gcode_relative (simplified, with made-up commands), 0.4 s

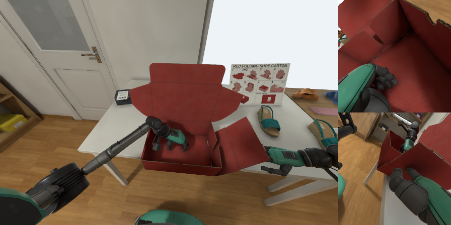R 358 -356 837, -1 29 -96, 21 94 28, 44, tips 55 91 68, 25 146 93, 4 153 102, -18 145 98, -39 123 85. L 428 11 797, 1 -1 -100, -12 99 -1, 57, tips 16 -9 124, 21 -81 126, 4 -82 125, -13 -83 121, -28 -85 109. Base. Head 7 39. Camera 114 10 1357, 72 10 -69, 12 -99 -1

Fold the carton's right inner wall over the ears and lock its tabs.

T1 G91 G1 X28.7 Y14.6 Z25.4 A-0.4 B-2.9 C7.1 S41.8
T1 M100 (thumb) 2.0 0.1 0.1
T1 M100 (index) 4.4 -6.8 8.3
T2 G91 G1 X0.0 Y0.0 Z0.0 A0.0 B0.0 C0.0 S55.2
T2 M100 (thumb) 0.0 1.2 0.7
